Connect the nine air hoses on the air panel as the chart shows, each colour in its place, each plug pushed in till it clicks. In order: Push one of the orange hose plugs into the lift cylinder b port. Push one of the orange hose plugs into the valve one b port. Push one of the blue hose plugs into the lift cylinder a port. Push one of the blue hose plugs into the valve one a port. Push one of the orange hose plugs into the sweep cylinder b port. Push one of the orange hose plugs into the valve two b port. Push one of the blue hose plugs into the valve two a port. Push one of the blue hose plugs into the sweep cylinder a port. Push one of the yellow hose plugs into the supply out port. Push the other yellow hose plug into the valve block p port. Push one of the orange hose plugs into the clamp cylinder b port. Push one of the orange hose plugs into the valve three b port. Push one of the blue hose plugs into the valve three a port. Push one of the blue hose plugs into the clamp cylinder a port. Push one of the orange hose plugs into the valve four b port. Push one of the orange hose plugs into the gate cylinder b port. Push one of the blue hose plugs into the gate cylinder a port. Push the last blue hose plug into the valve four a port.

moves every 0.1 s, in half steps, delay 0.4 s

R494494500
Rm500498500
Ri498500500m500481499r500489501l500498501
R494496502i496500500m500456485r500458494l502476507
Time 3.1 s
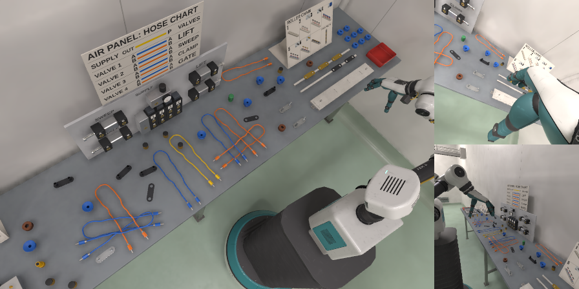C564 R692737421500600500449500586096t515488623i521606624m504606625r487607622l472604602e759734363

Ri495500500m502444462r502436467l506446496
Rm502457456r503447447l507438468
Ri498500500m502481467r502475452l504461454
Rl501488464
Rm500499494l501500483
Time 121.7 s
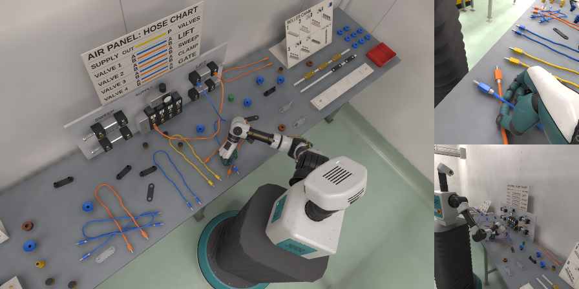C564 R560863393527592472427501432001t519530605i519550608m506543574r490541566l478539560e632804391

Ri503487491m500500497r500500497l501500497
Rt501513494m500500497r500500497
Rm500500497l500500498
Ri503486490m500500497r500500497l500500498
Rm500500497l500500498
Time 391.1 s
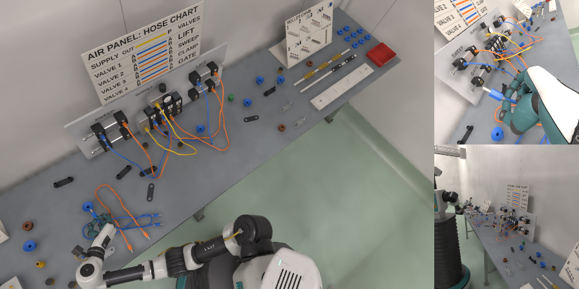C564 R421796308446543572581505558000t517537606i519554608m507545562r490543556l478542551e500796268

R565384553500498518500
R571386552502494517500
R576390549504490516500
R583394545507486514500
R591400539510484511500
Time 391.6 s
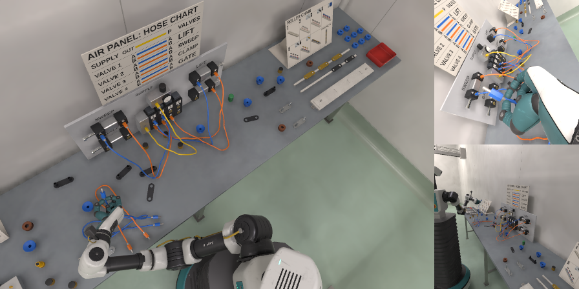C564 R435765322443531576582523552000t517537606i519554608m507545562r490543556l478542551e499796275

R600404534514482511500
R604410528518482509500
R606418523521482510500
R598432518521486507500
R589446511521488505500i502487492
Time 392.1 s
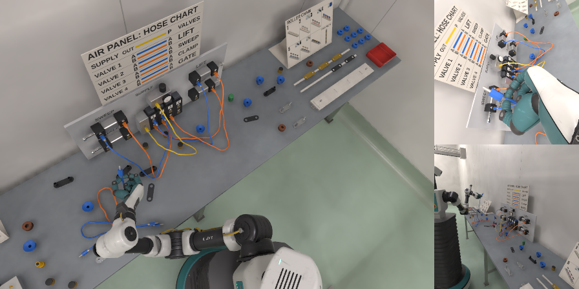C564 R452742332433522571574529561000t517537606i519554608m507545562r490543556l478542551e497796284

R565462505515492504500
R534478501
Rt502514492i502487492
R501498497502502499500
hold
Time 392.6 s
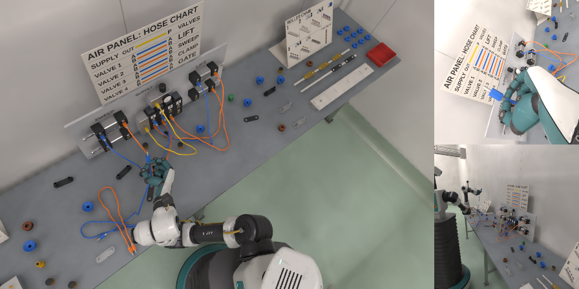C564 R474726337423507563563522575000t517537606i520554608m507545562r490543556l478542551e497795291

hold
hold
R503496496
hold
R502496495
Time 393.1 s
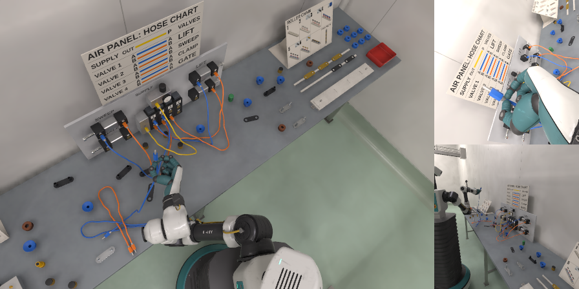C564 R477724337422506563562520576000t517537606i519554608m507545562r490543556l478542551e497796292

hold
hold
hold
B500500499
B500497491
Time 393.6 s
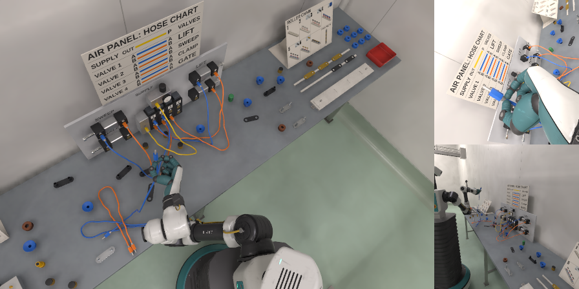C564 R477724337422506563562520575000t517537606i519554608m507545562r490543556l478542551e497796291

B500491475
B500484458
B499478444
B499475435
B499473430
B499475432
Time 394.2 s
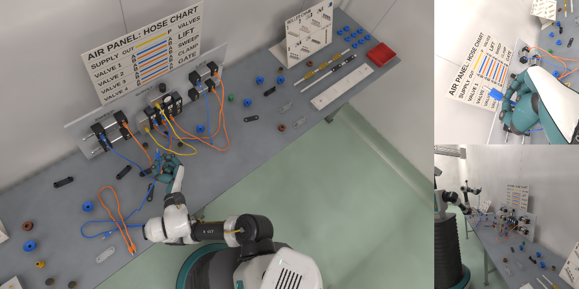C564 R481724342425505566566520573000t517537606i519554608m507545562r490543556l478542551e500796300

B499478441
B500483453
B500489470
B500495487
hold
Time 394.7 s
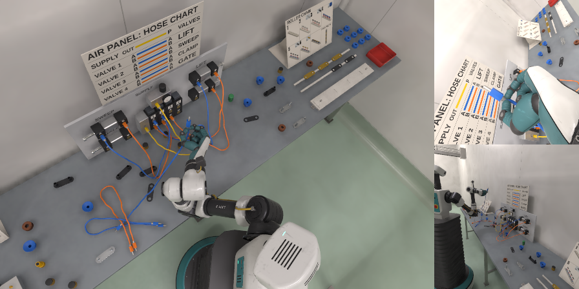C564 R506725374443506582581520555000t517537606i519553608m507545562r490543556l478542551e514796325

hold
hold
R503498500
hold
hold
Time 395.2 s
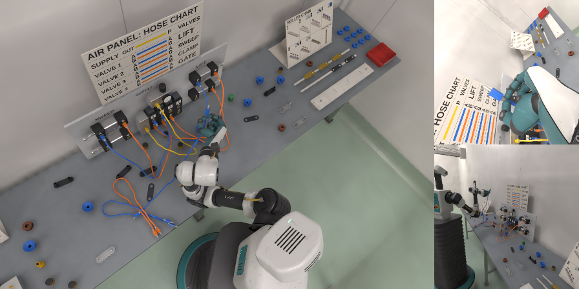C564 R515724381449505586585520549000t517537606i519554608m507545562r490543556l478542551e518795330

hold
hold
hold
hold
R491490489503502500500
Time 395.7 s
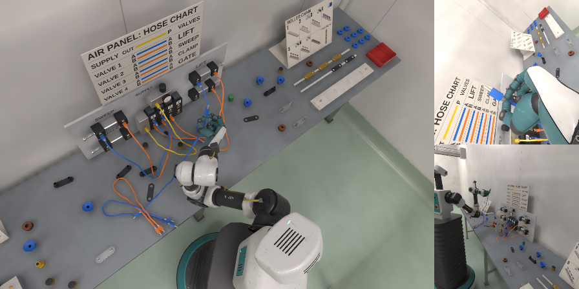C564 R515724381449506586585520549000t517537606i519554608m507545562r490543556l478542551e518796331

R480482481507504498500
R467476474510506498500
R462474470513506498500
R456470468515508498500
R454468465517508499500
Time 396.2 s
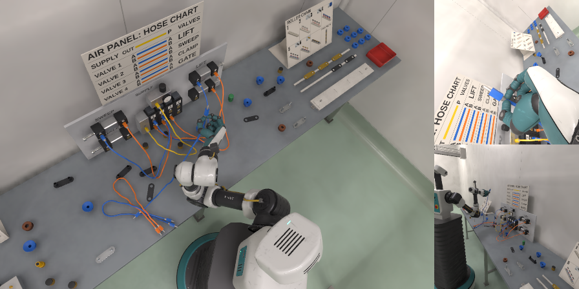C564 R514724381449505586585520549000t517537606i519554608m507545562r490543556l478542551e516795327

R452468463517508499500
R452468463515508498500
R451470462517508497500
R451470462517508497500
R449474461518508498500
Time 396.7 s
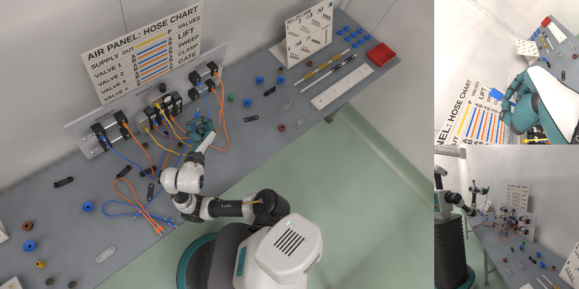C564 R504717374455496589588513545000t517537606i519554608m507545562r490543556l478542551e512794311

R451474462517508499500
R448476462515508498500
R449476461515508498500
R446476461517508497500
R449478461517508497500
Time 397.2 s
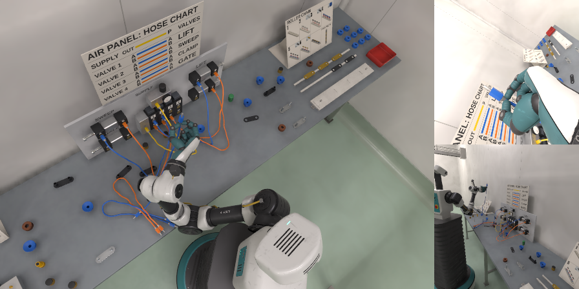C564 R491710365462484591592505539000t517537606i519554608m507545562r490543556l478542551e509792302

R448476462515508498500
R449474464517508499500
R449472466517508499500
R451468468517508497500
R452464469517508497500
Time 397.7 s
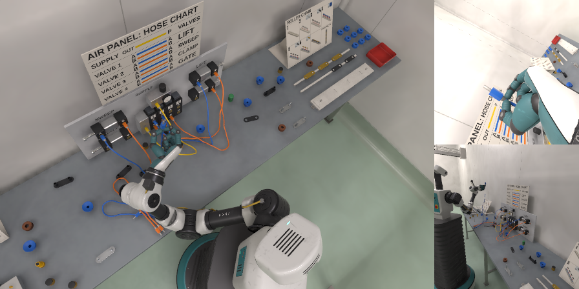C564 R478705356468473591595499532000t517537606i519554608m507545562r490543556l478542551e507788299

R457458470515508498500
R458454475515508498500
R461448477515508498500
R467444483517508497500
R473438485515508498500
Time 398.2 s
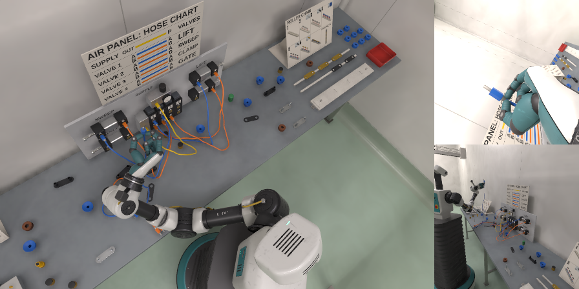C564 R467698349474462589596494526000t517537606i519554608m507545562r490543556l478542551e502780300

R480438489510506498500
R487438491506502500500
R494444492
R498448493
R500456494
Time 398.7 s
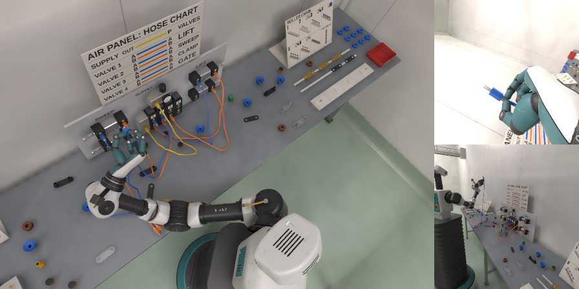C564 R458684345480452585598489517000t517538606i519554608m507545562r490543556l478542551e496768305

R500466494
R501478496
hold
hold
hold
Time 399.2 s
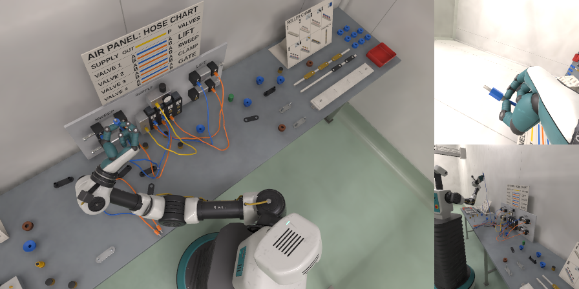C564 R457674344480451585598489517000t517538606i519554608m507545562r490543556l478542551e493759305

hold
hold
R503498497
hold
hold
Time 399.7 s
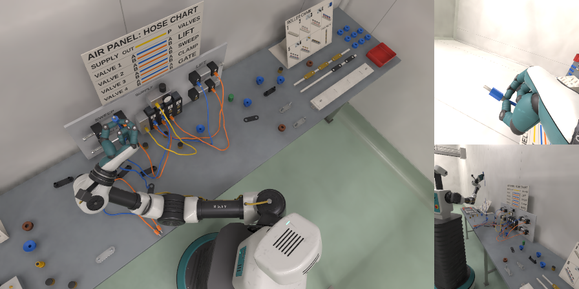C564 R457672344480451585598489517000t517538606i519554608m507545562r490543556l478542551e493759305

hold
hold
hold
hold
hold
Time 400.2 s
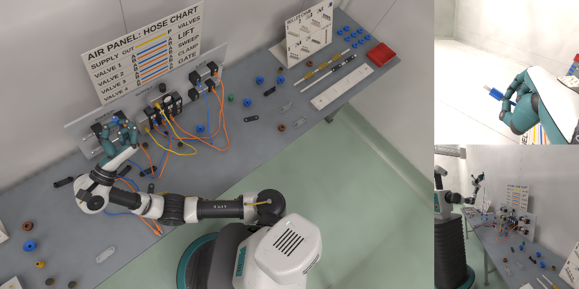C564 R457672344480451585598489517000t517538606i519554608m507545562r490543556l478542551e493759306

hold
hold
hold
R507500496493506490500
R511504494484512482500
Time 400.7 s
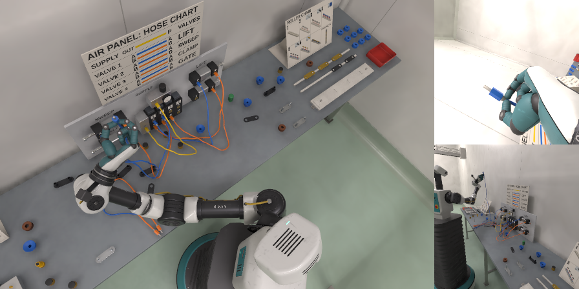C564 R457672344480451585598489517000t517538606i519554608m507545562r490543556l478542551e493759306

R515508492475516474500
R517510491469518469500
R521516492463520463500
R522520494460520460500
R525526499459518459500
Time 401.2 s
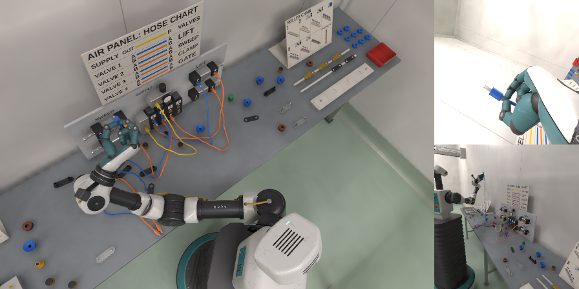C564 R458674344481458589598483513000t517538606i519554608m507545562r490543556l478542551e493759304

R526532502457516458500
R529538508455514458500
R532546513455512458500
R535556521453510459500
R536566528452508461500
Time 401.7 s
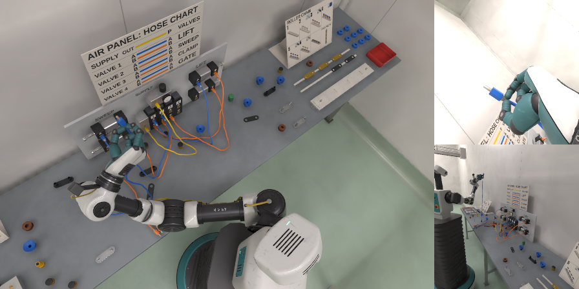C564 R463681344487493599589456509000t517538606i519553608m507545562r490543556l478542551e493760300

R541580541451504465500
R547594552451500468500
R553604560454496473500
R556606563460494479500
R559606566466492487500
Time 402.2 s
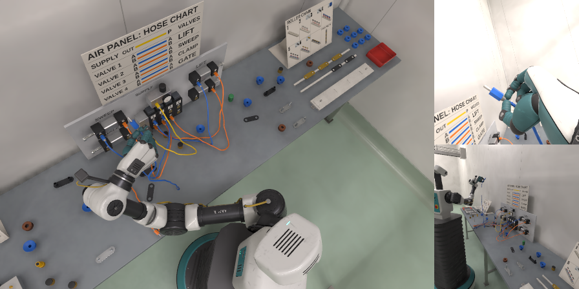C564 R471696350500533594571434524000t517538606i519553608m507545562r490543556l478542551e495765299

R562606566471490492500
R566606567477488498500
R569606567483484503500
R572604570488478508500
R570600568493472510500
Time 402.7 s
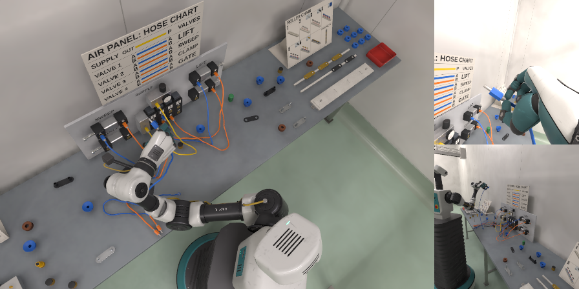C564 R485725367504564577556435552000t517537606i519553608m507545562r490543556l478542551e502782309

R565598566498464514500
R554594559501458517500
R530596547494456519500
R507606537486456517500
R491618527474466516500
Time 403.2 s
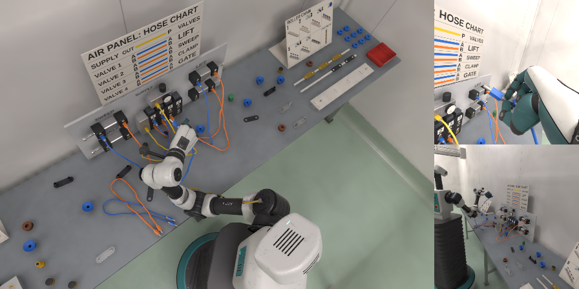C564 R498749382488571570549443566000t517537606i519553608m507545562r490543556l478542551e526804327

R485630522465480514500
R489634523458496510500
R498638526458506507500
R508636532456516506500
R520634538458524504500
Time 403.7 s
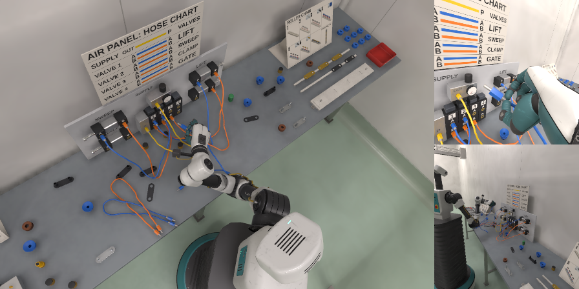C564 R501775392457573553531457585000t517537606i519553608m507545562r490543556l478542551e571809350

R528628543458530504500
R534626548459536506500
R534618554458540507500
R530608558455540510500
R516592562454538514500
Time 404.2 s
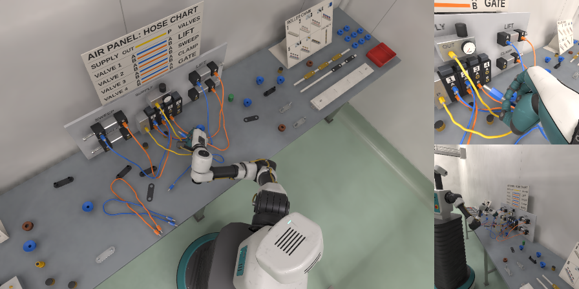C564 R504812400457586528544493590000t517537606i519553608m507545562r490543556l478542551e590796363

R499574565453536521500
R474546566454530528500
R454520570457524537500
R439496566466516542500
R431480565473510543500
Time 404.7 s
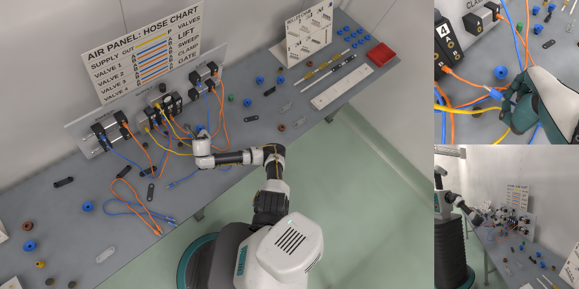C564 R510836413455589512567525571000t517537606i519553608m507545562r490543556l478542551e593782374

R431478553481504537500
R436484542487500526500i503487492
R454492520492498514500
R476494505
R494496497501500501500
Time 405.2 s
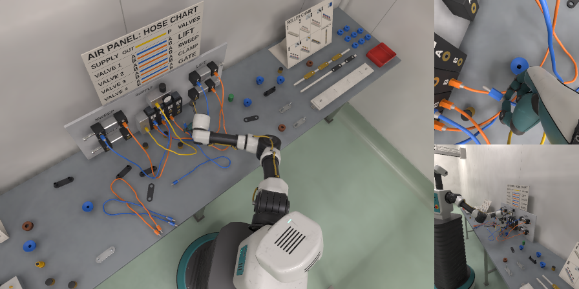C564 R495838430428569495560566545000t517537606i519553608m507545562r490543556l478542551e583780377

hold
hold
hold
hold
R490500505
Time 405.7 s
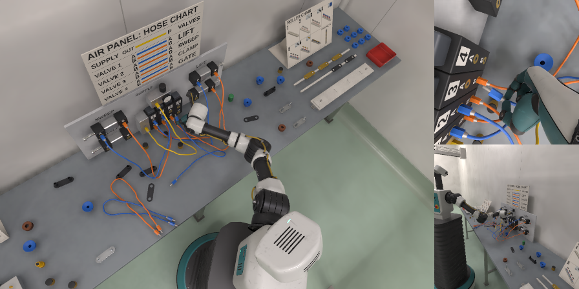C564 R489837433424565492556571544000t517537606i519553608m507545562r490543556l478542551e577784376

R482504508
R476504511
R478504509
R482502511
R485502510
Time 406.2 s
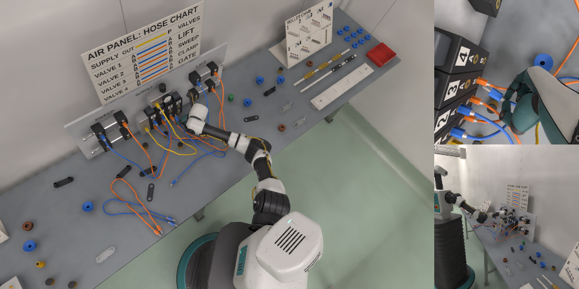C564 R488837434424564492555571544000t517537606i519553608m507545562r490543556l478542551e573786374

R488498510
R490496507
R493494507
R495496506
hold
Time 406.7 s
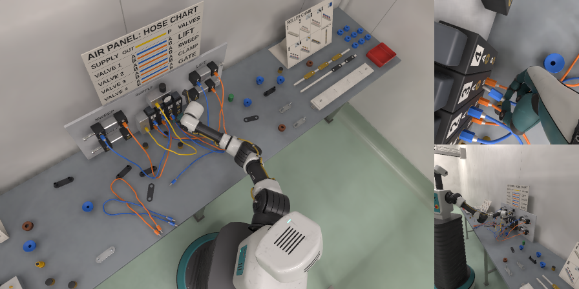C564 R483839437424564492555571544000t517537606i519553608m507545562r490543556l478542551e564788372

hold
hold
R504492504
R509488508
R515484511
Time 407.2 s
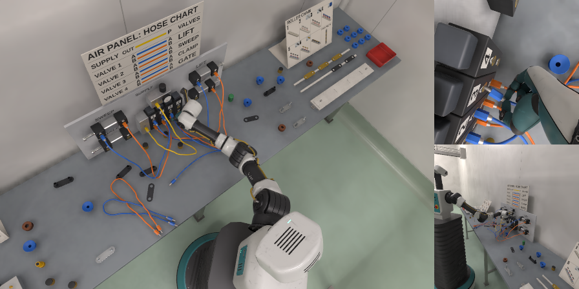C564 R482839439424565492556571544000t517537606i519553608m507545562r490543556l478542551e561788371

R513484512
R508488512t503515491
R500492511
R495494509
R492494509
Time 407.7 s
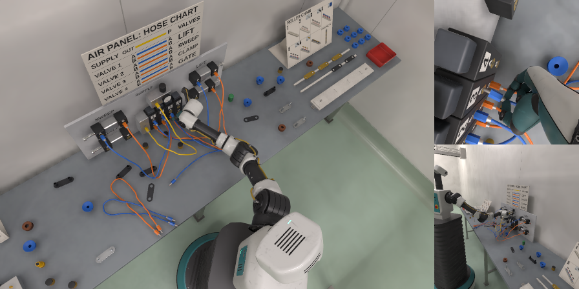C564 R483838440424565492556571544000t517537607i519553608m507545562r490543556l478542551e563787373

R492494512
R489494515
R488494516
R488494516
hold
